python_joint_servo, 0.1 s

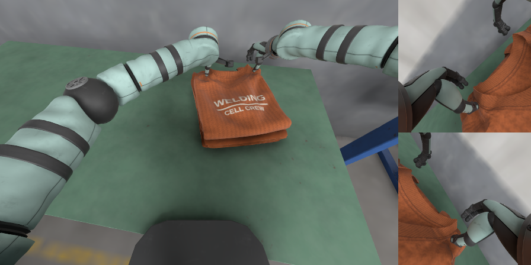R joints 105 56 -103 72 84 -30 50, 738 -210 104, 21 5 -98, 95 23 22, 44, tips 13 11 104, 18 67 106, 3 68 105. L joints 93 20 -63 60 56 -78 85, 714 -30 103, 22 -1 -98, -97 4 -22, 43, tips 13 -12 105, 18 -66 105, 3 -68 105. Torso joints 170. Base. Head 0 45. Camera 189 -1 469, 53 0 -85, 0 -100 0
right.servo_j([1.830, 0.981, -1.792, 1.256, 1.470, -0.531, 0.881])
right.gripper.move(0.044)
right.move_thumb(0.013, 0.011, 0.104)
right.move_index(0.018, 0.067, 0.106)
right.move_middle(0.003, 0.068, 0.105)
left.servo_j([1.617, 0.341, -1.097, 1.043, 0.979, -1.365, 1.480])
left.gripper.move(0.043)
left.move_thumb(0.013, -0.012, 0.105)
left.move_index(0.018, -0.066, 0.105)
left.move_middle(0.003, -0.068, 0.105)
torso.move(0.170)
base.move(0.000, 0.000, 0.000)
head.move(0.001, 0.786)

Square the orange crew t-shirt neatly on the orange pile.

right.servo_j([1.813, 0.996, -1.785, 1.289, 1.346, -0.484, 0.955])
right.gripper.move(0.045)
right.move_index(0.018, 0.068, 0.105)
left.servo_j([1.617, 0.354, -1.140, 1.080, 0.938, -1.329, 1.519])
left.gripper.move(0.046)
left.move_thumb(0.012, -0.010, 0.105)
left.move_index(0.018, -0.068, 0.105)
head.move(0.001, 0.784)
